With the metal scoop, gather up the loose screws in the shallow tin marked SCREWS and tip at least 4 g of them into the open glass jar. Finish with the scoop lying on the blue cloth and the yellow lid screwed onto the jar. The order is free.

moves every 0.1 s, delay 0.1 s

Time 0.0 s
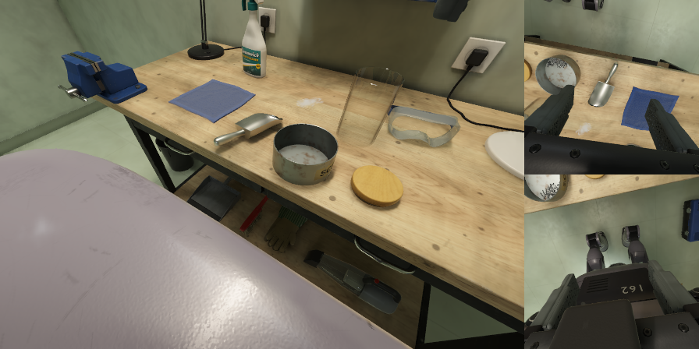C548 R531505273499600501584501446094e573467217 L471509344500600499416500554094e418479303

hold
R500497500 L500497500
R500491500e500491500 L500491500e500491500
R500483500e500482500 L500483500e500482500
R500476500e500477500 L500476500e501477500
R500474500e499478500 L500474500e502477500
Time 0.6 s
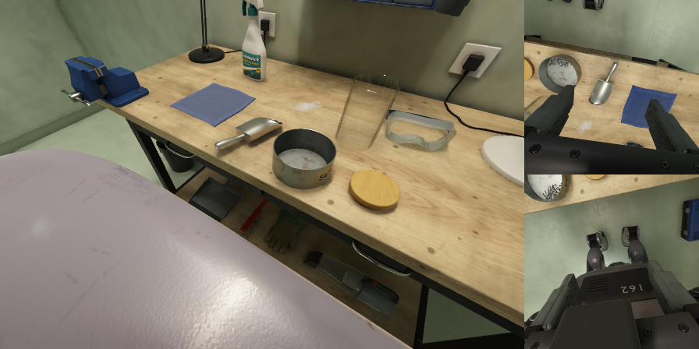C548 R531505273499600501584501446094e573469217 L471508344500600499416500554094e418480302

R500476500e499479500 L500476500e501478500
R500479500e500480500 L500479500e500479500
R500479500e500479500 L500479500e500479500
R500481500e501479500 L500480500e499479500
R500486500e502479499 L500486500e497481501
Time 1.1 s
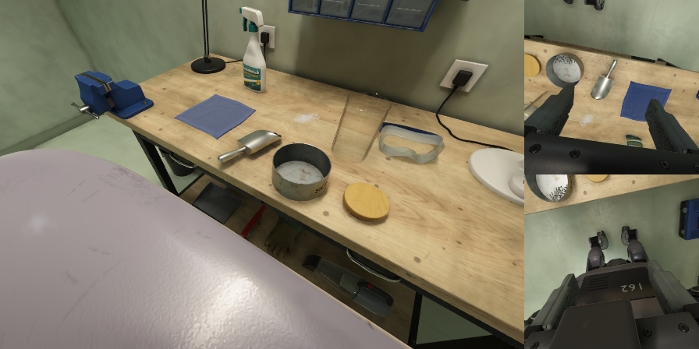C548 R531503273499600501584501446094e573468217 L471507344500600499416500554094e418480302

R500493500e502488500 L500494500
hold
hold
hold
hold
hold
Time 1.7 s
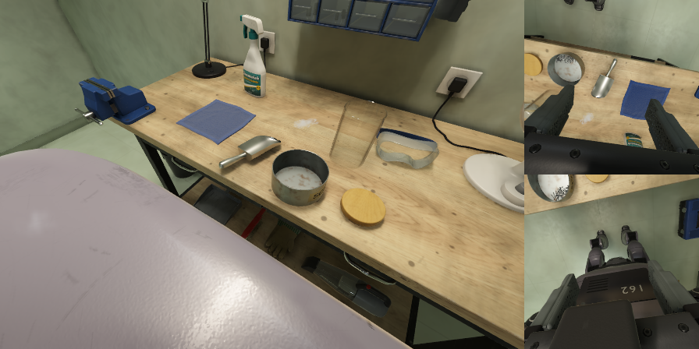C548 R531505273499600501584501446094e574467217 L471509344500600499416500554094e417479303

L499500501
R500500500 L497500503502499500500
L494501506504497500500
L491501509506496500500
L488502512507495500500e491500494
L485502515509494499500e489500492
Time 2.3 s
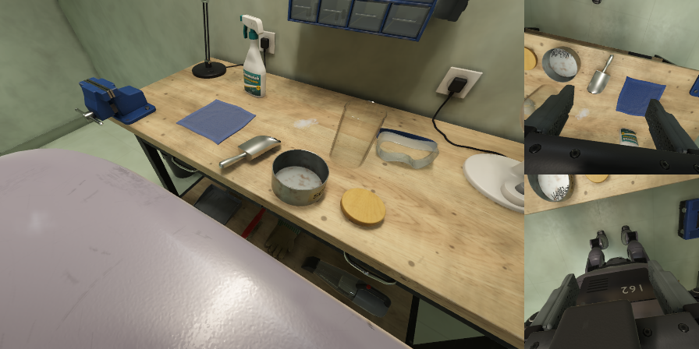C548 R531505273499600501584501446094e574467217 L469509346500600505414497551094e415479302

L482502517511492499500e486501491
L479502519513492499500e484503491
L476502522514492499500e482504490
L474502524515492499500e481506489
L472502525517491499500e479508488
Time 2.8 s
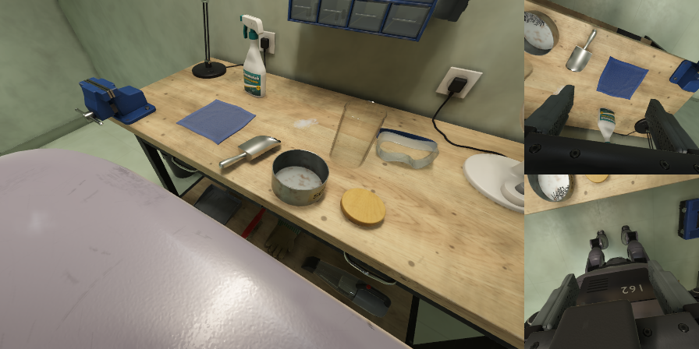C548 R531505273499600501584501446094e574467217 L460510354499597522409490540094e408481297

L471502526518492498500e477510487
L471501527519493497500e476513487
L471500528521495497500e476516488
L474499530522497496500e475519489
L478496532524499495500e476522491
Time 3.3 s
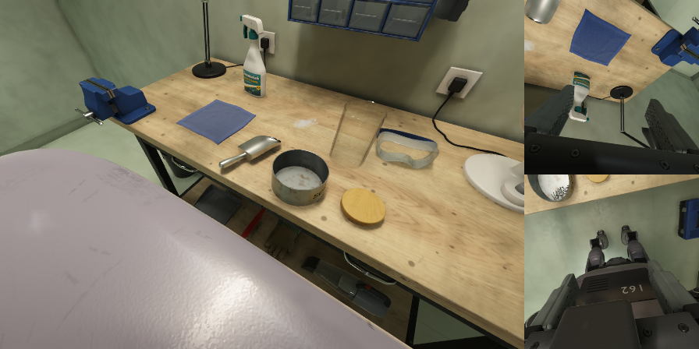C548 R531505273499600501584501446094e574467217 L443512369497583556404483521094e395487290

L482493533526502494500e476527493
L489488533528505493500e478530495
L497483532529508493500e480532498
L504479528530512494500e483534502
L511475523531515495500e486535505
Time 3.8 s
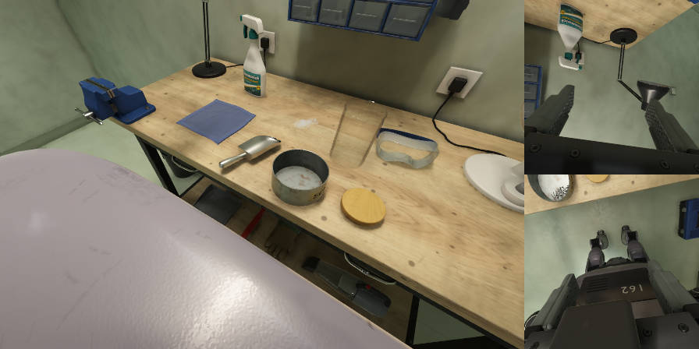C548 R531505273499600501584501446094e574467217 L435507387510547588403485519094e384501287

L517472517531516497500e491532508
L522471511531517500500e495531511
L525472505532518504500e498532514
L527475500532519507500
L529479495532518510500
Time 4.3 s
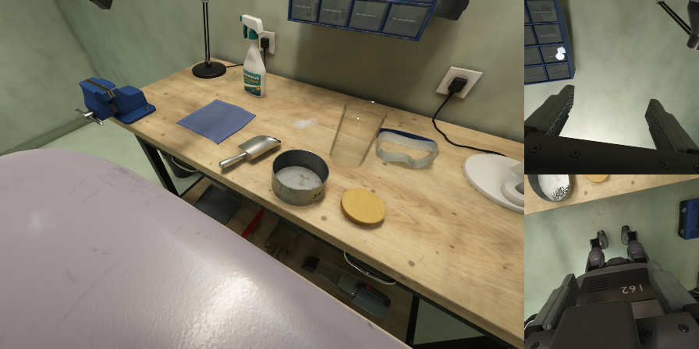C548 R531505273499600501584501446094e574467217 L445493395540494592411471536094e379519292

L532486490532518513500
L536493486532517516500
L538502483531517518500
L539510480531517520500
L540521478530517522500
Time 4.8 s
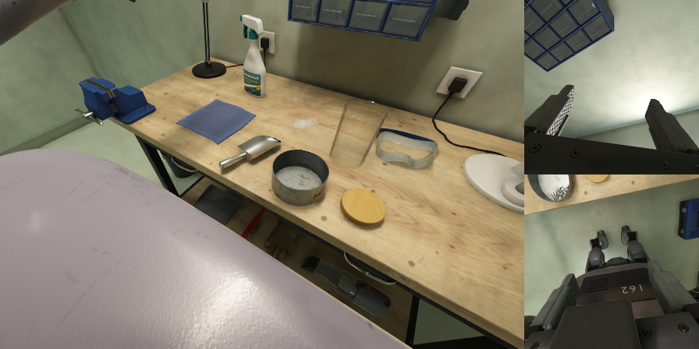C548 R531505273499600501584501446094e574467217 L463487389572464559438430534094e383530301

Re500500501 L541529476529518524500e516509520
L539537476527519526500e517504520
Re501500500 L538544473527520528500e518500520
L533552475524520528500e518500519
Re500501500 L523551478522520527500e518497517
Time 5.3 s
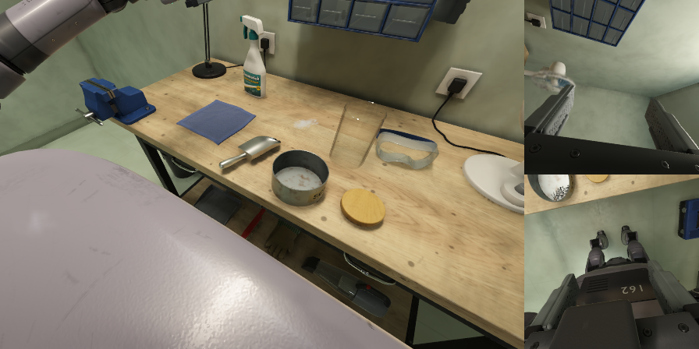C548 R531505273499600501584501446094e574468217 L484504377598484514484401503094e391534312

L515552481519519528500e519495516
L507551484517518528500e518493514
L500550488515518528500e518492513
L493545491514517527500e517489512
L487539494512516526500e515488509
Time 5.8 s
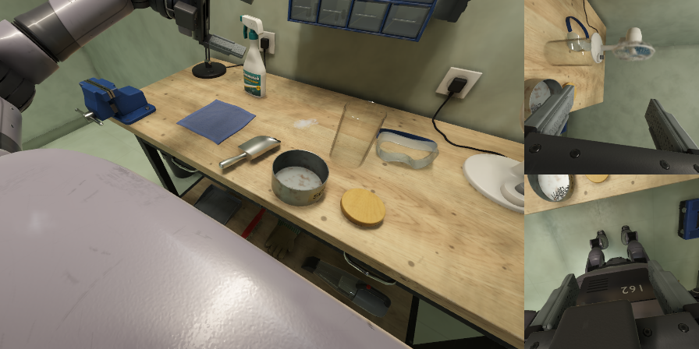C548 R531505273499600501584501446094e574468217 L491531367592535482528410467094e400532320

L482533496510514525500e513488507
L479527499508512524500e513489507
L478521500506510523500e513489507
L477517501505509521500e511489505
L477512502504508518500
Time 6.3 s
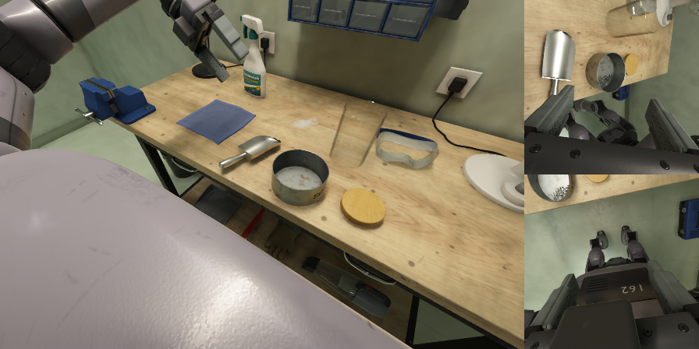C548 R531505273499600501584501446094e574467217 L481548366560574471552436443094e407526324

L479508502503506516500
L482505502502505514500
L484502502502504512500
L488501501501503509500
L492501500501501506500
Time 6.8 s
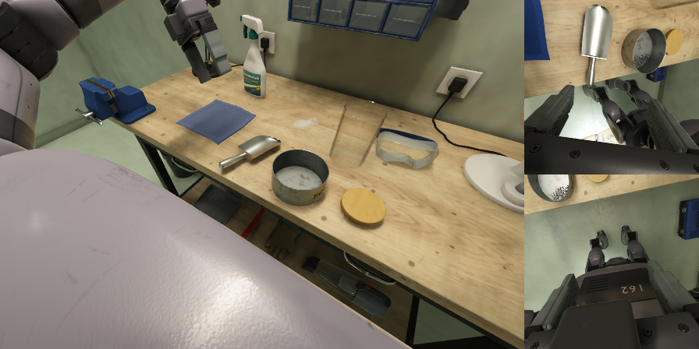C548 R531505273499600501584501446094e574468217 L470551367533589470560455434094e411522326

L495500500500501503500
hold
L500500501500500500500
hold
hold
R498518511498505503493 L503518498500500500486
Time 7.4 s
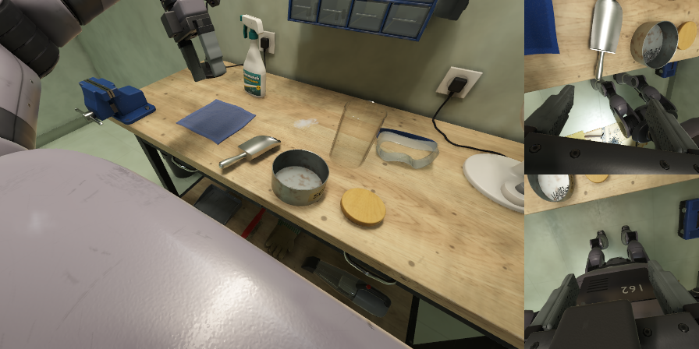C548 R531505273499600501584501446094e574468217 L467551367528591470562459433094e412521326

R495537523496511506486e503509520 L506535496500500500471e493509498
R494546530494513507500e502512525 L507544496
R494545529495513508478e502514526 L508543496500500500471
R495544527495513508500e504516527 L508542495
R495544527495513507493e503518528 L508542495500500500486
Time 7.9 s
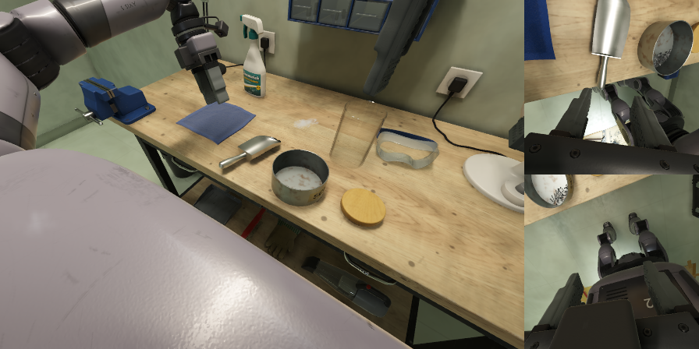C548 R529522284489599494573504432072e575472227 L470568365528591470562459433050e410526326

R494544528495513507500e502521528 L507542496
R494544528496512507493e501523527 L506540496
R494543528496512508500e501525527 L504525497
R495543528495513508492e501527527
R495543528495513507500
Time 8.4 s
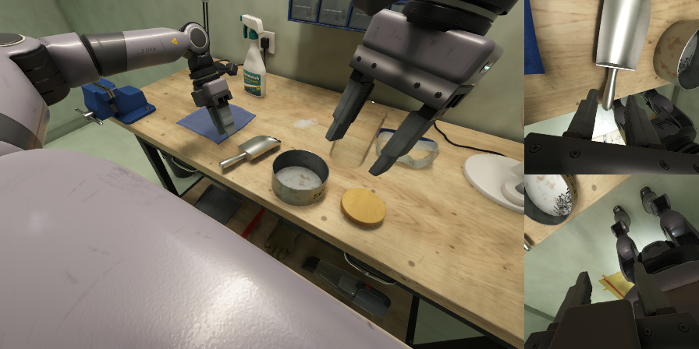C548 R526546298474596489555505416058e575484242 L474588362527591470562459433036e410531326

R494543528496513507493
R494543528496513507500
R494543529495513508493
R494543529495513508500
R495540526496512507500
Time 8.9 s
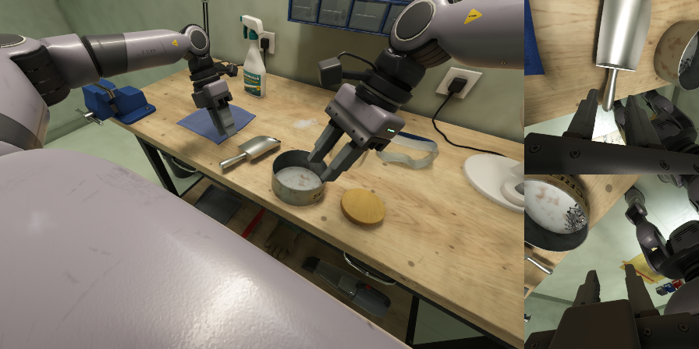C548 R522569314458590488532502405036e574503256 L474588362528591470562459433036e410531326

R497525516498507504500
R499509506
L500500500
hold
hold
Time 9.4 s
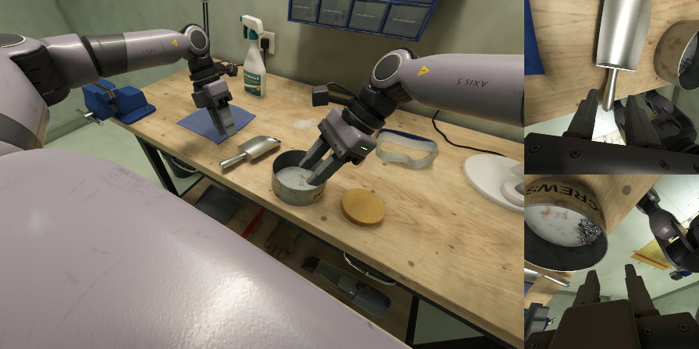C548 R521580321451586489522500402036e572515261 L474588363528591470562459433036e410531326

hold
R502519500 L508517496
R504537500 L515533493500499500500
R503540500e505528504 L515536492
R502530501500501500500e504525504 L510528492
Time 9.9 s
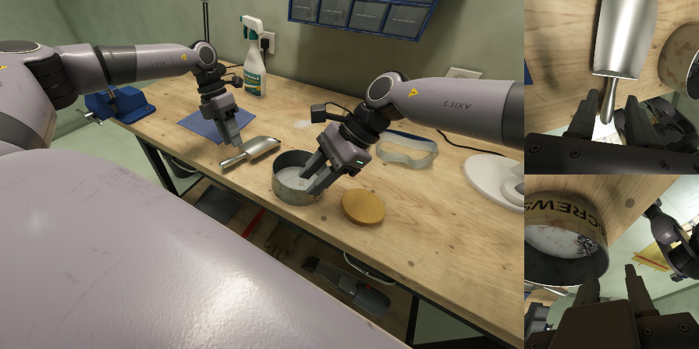C548 R522590321451587489522500402036e572519262 L478597361528591470562459433036e411533327

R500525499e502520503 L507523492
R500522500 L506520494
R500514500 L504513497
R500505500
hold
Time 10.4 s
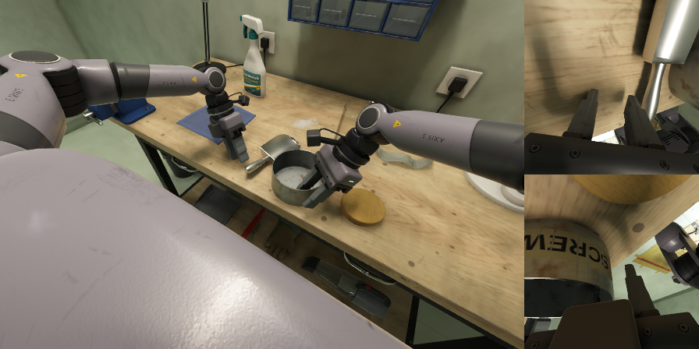C548 R522601321451586490521500402036e573529263 L481607358528591470562459433036e413537328

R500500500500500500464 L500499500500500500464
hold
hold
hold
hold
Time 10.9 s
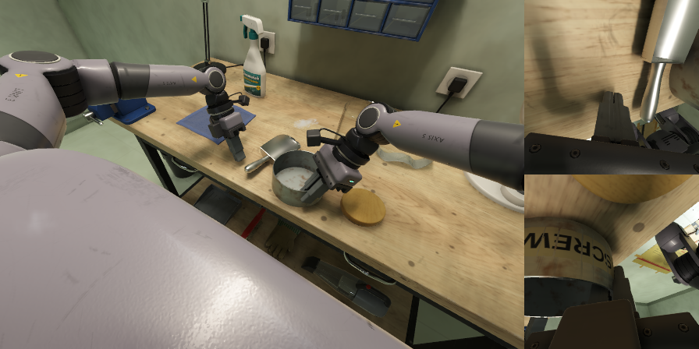C548 R522600321451586490521501402009e574529263 L481607358528591470562459433000e413537328

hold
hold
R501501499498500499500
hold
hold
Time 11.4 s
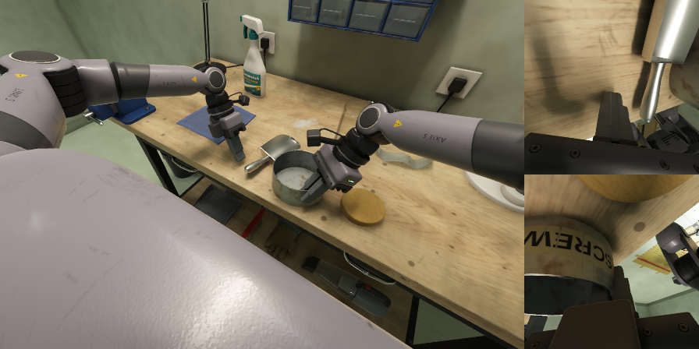C548 R522600321451586491522502402008e574528263 L481607358528591470562459433000e413537328

R501502499
R501499498 L500498500500500500510
R503483495497501500500 L500489500
R506467490495501500500 L501478500501500501520
R511463480493500500500 L502474499502500501500
R517470467490500500500 L504476499502500502517
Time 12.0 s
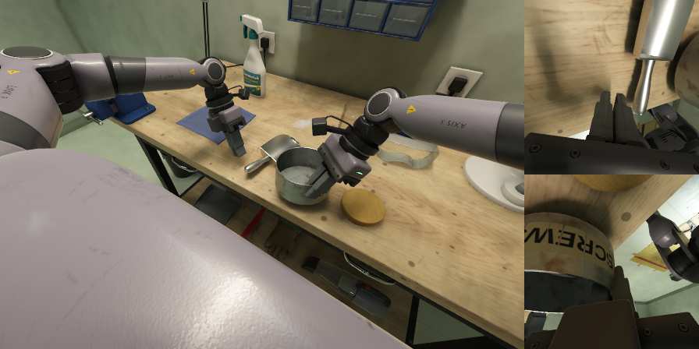C548 R524591318451586487521497402008e576524262 L481601358527592471562460433019e413536328

R522477458486500500500 L507482499503500503500
R524480454484500500500e524481482 L510486499505500505503
R524482452484500501500e523483482 L512490498506499506500
R524482453484500501500 L514492498507499506503
R521483460483500500500 L515494498507500507500
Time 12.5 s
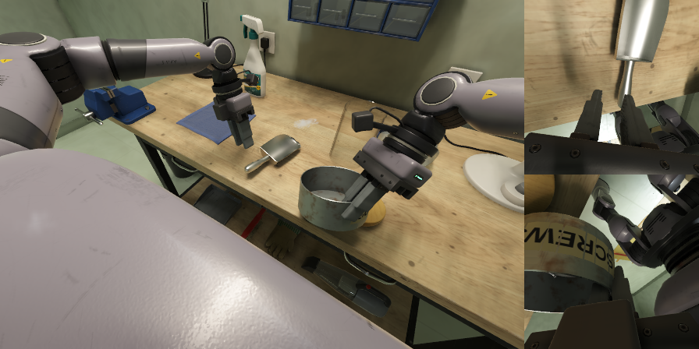C548 R536580295451580465521472406008e588513253 L486592357520596479566471430030e415531329

R517483468483499500500 L515495499507500507503
R511484476482499501500 L514495499508499507500
R507485482482500501500 L514494499508499507503e516489504
R505486485482500500500 L515494498508500507500e521488505
R505486487482500500500 L514494498507500507500
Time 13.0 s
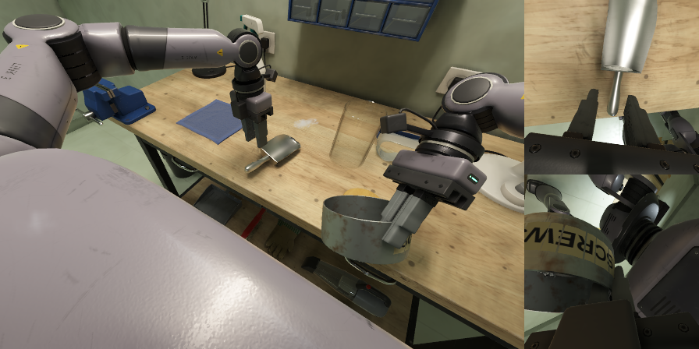C548 R543571281451564441521443421008e593512250 L494589357507599493569490428036e423527331

R504487489483500500500 L509497499
R504489491486500500500 L503499500
R502494494492500500500e497500502 L500500500500500500500
hold
R499501501502500500500
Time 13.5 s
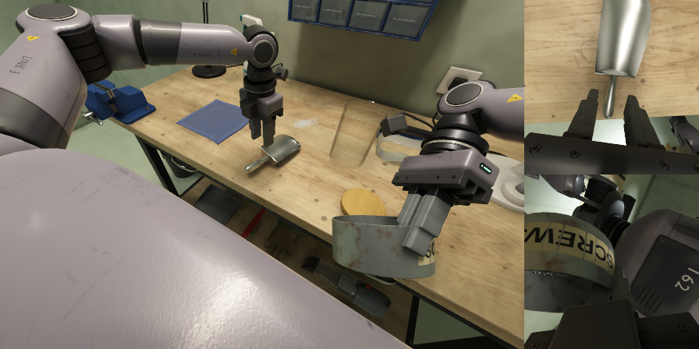C548 R545566276452549427521426436008e591514252 L497588356502600498569497428036e428524333

R499504503505500500500
R498510508510500500500
R496515512515500500500
R495518515518500500500
R494518515519500500500
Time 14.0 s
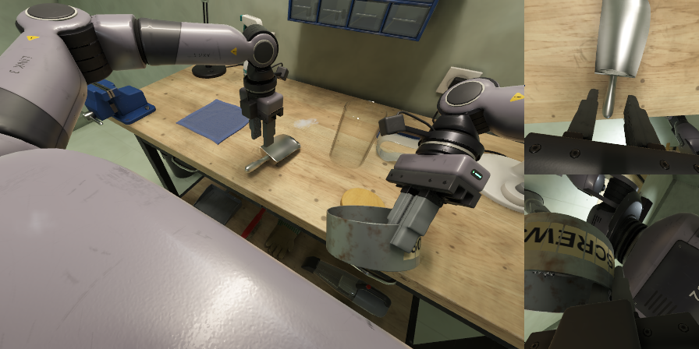C548 R543571280452561437521438424008e592513251 L497588356502600498569497428036e428524333

R495517515519500500500
R495517515519500500500
R495517515519500500500e504495495
R495517515518500500500
R496517516518500500500
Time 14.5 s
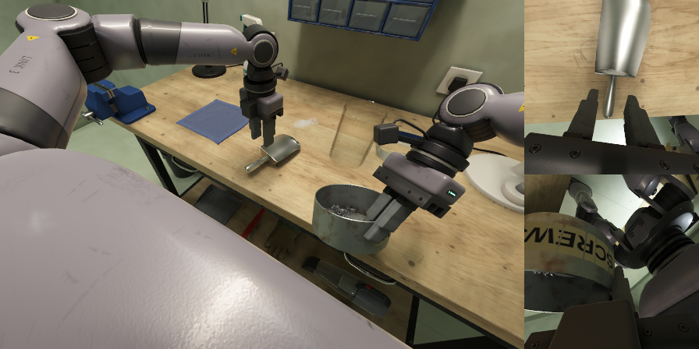C548 R540580288451578461521468408008e594511248 L497588356502600498569497428036e428524333

R495517516518500500500
R495516516519500500500
R495514515517500500500
R497509509511500500500
hold
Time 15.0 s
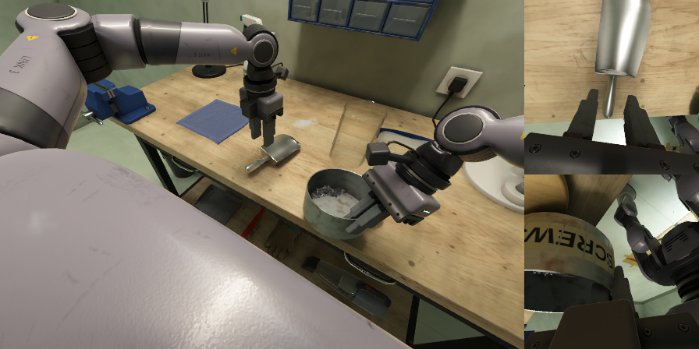C548 R537589296451586488521499402008e597512246 L497588356502600498569497428036e428524333

hold
hold
hold
hold
L500517499
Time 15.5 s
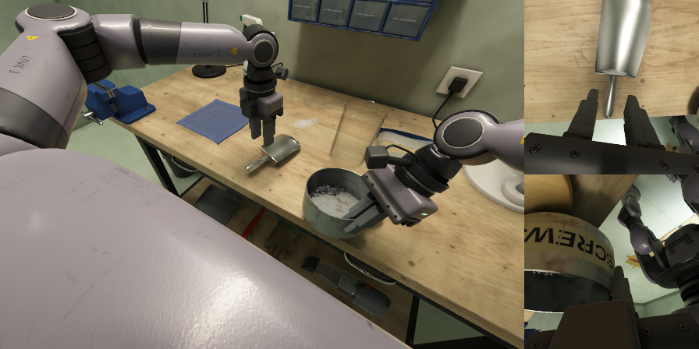C548 R537589296451587489521500402008e598512246 L497588356502600498569497428036e428524333

L500532498500499499500
L499536498
L500529499
L501524499
L501520500
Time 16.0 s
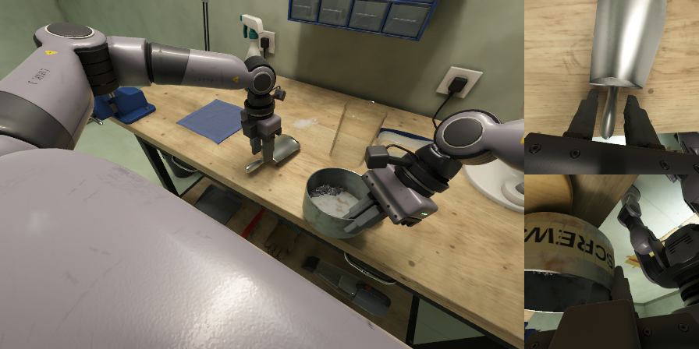C548 R537589296451587489521500402008e598512246 L497602356503600498570497428036e429530333

L500513500
hold
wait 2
L500500500500500500464
hold
hold
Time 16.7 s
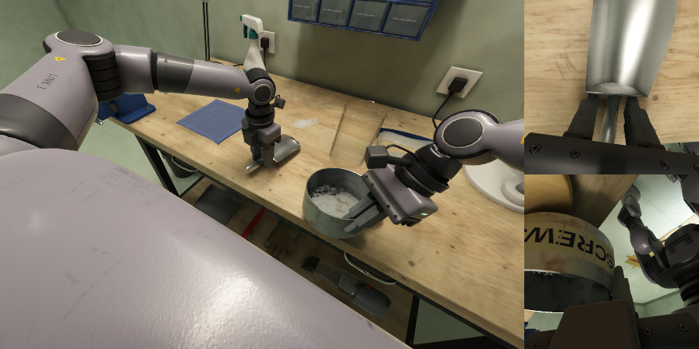C548 R537589296451587489521500402008e598512246 L497607355503600498570497428036e429532333

hold
hold
hold
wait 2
R499499500502500500500 L500477500
R498500500 L500456500499500500500e496480498
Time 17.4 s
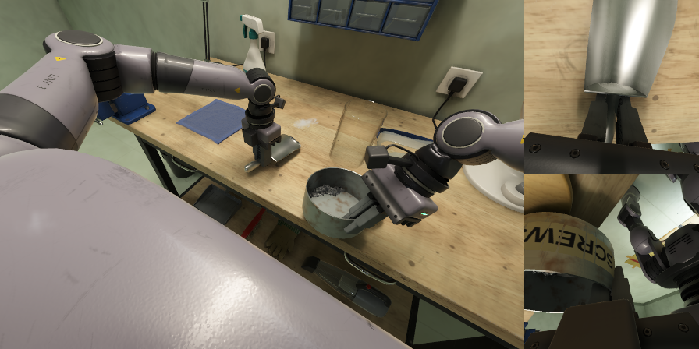C548 R537589296451587489521500402008e598512246 L497606355502600498570497428017e430532333

R498499500503500500500 L502449498497499500500
R498500500 L503457496495497501500
R499500500502500500500 L506468494491494502500
R498500500503500500500 L508477491487492502500
R498500500 L510482489484491501500
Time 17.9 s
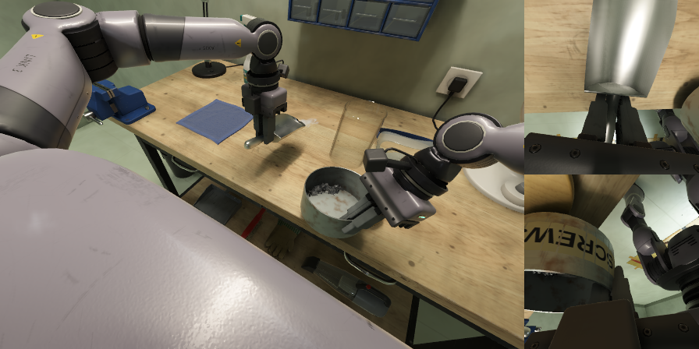C548 R536589296451587493521504402008e598511245 L499584353501599487574491434017e430524333

R498500500502500500500 L511484489484490501500
L510484489484490502500
L510484489484490502500
R500499500 L511484490484490502500
L511484490483490502500
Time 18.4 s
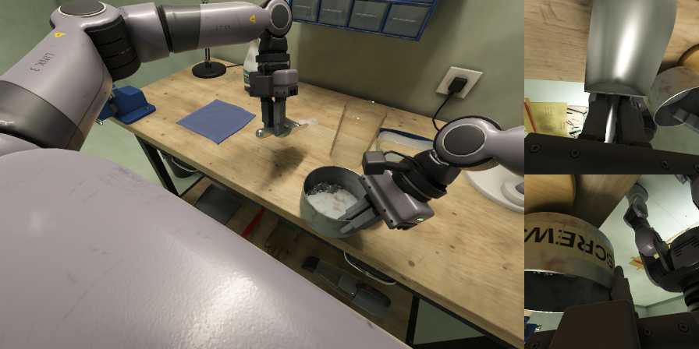C548 R536589296451587495521506402008e598511245 L504575348503591459585476454017e439524334

L511483490483490502500
L511483490484490502500
L511483490484490502500
L512483490484490501500
L512483490484490501500
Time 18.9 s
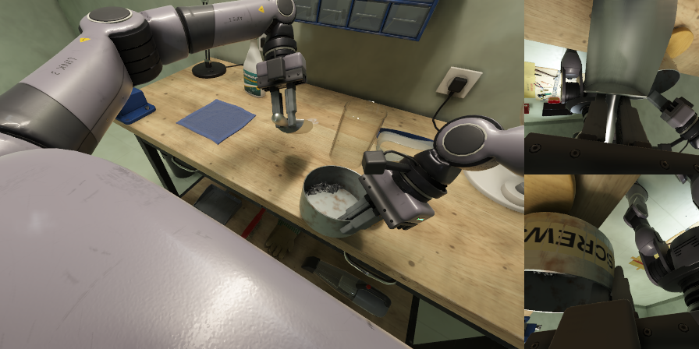C548 R536589296451587495521506402008e598510245 L510567343510577437592469477017e446526335

L511482490484490502500
L511482491484490502500
L512482492484490502500
L512482492483490502500
L512482491483490502500
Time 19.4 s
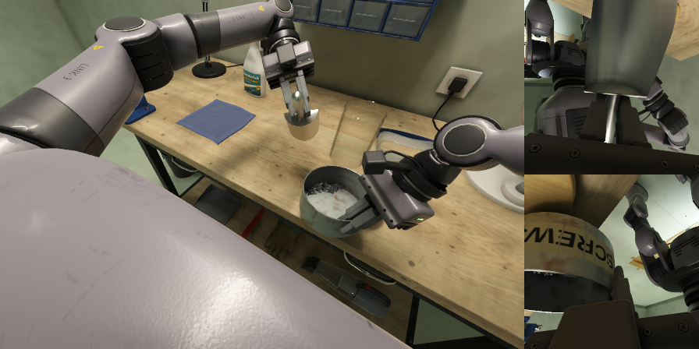C548 R536589296451587495521506402008e598510245 L517557338523554419595470506017e450528335

L512481492484490501500
L512481492484490501500
L512481493484490502500
L512482493484490502500e493502501
L512482493484490502500
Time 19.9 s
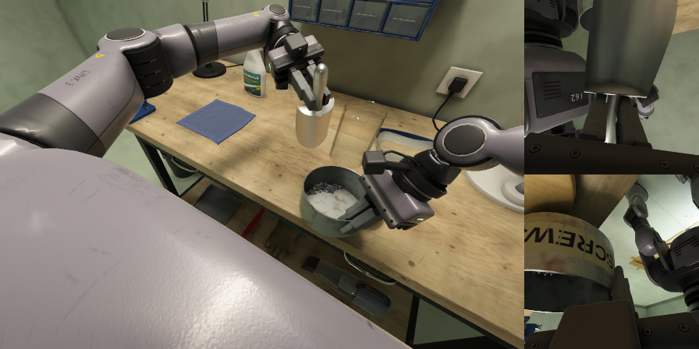C548 R536589296451587495521506402008e598510245 L523548334536532412593478530017e449532335

L512481493484490502500
L512481494483490502500
L512482494483490501500
L512486492485491501500
L512491487487492501500
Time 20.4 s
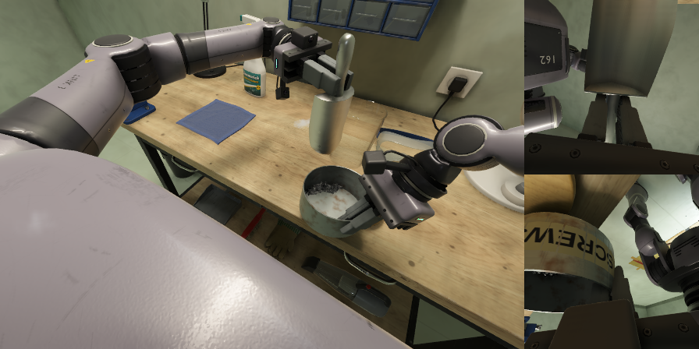C548 R536589296451587495521506402008e598510245 L530538331552506415586493551017e443534335

L511503477491494501500
L509512470495497501500
L505511478
hold
L500501500
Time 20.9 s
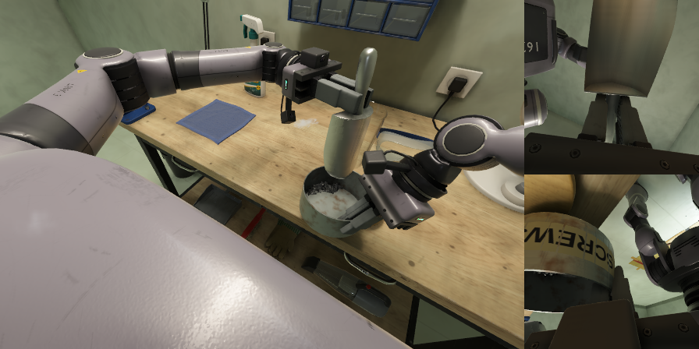C548 R536589296451587495521506402008e598510245 L535540320559495419581502559017e437538335

hold
L500503500
L500521500
L500540500
L501543500
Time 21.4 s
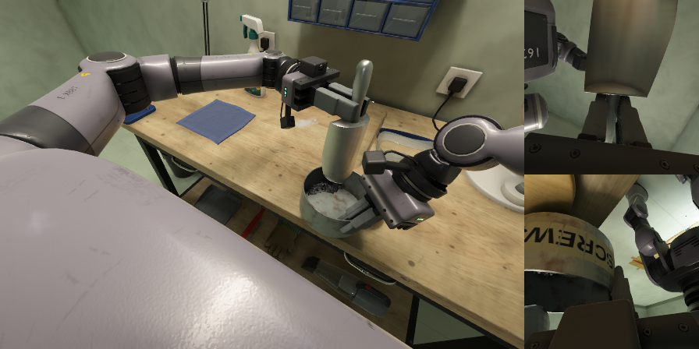C548 R536589296451587495521506402008e598510245 L535546320559496419581502559017e437539335

L501534500
L500523500
L499515500
L500507500
hold
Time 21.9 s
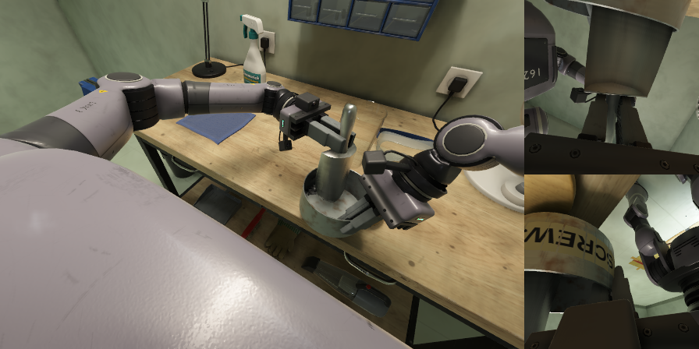C548 R536589296451587495521506402008e598510245 L535560320559495419581502559017e439547334

hold
hold
hold
hold
R500495502508500502500 L501491495507499501500e495484502
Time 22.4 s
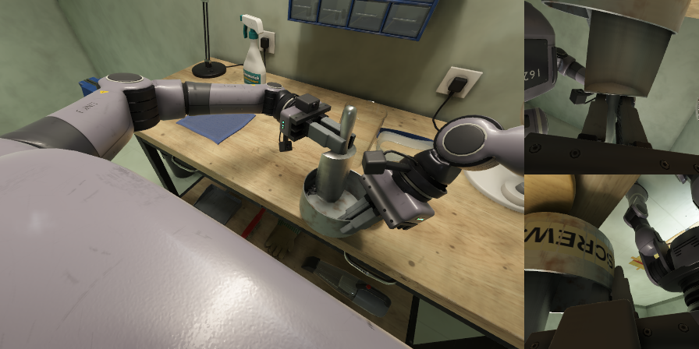C548 R536589296451587495521506402008e598510245 L535560320559495419581502559017e439547334

R499491505515500503500 L502483490514499503500e492473503
R499488506518500504500 L502478487517500503500
R499489506517500503500 L502480487517500503500
R499489507515500503500e508495488 L502483490515500503500
R499491506513500503500e505495491 L501487491512500503500
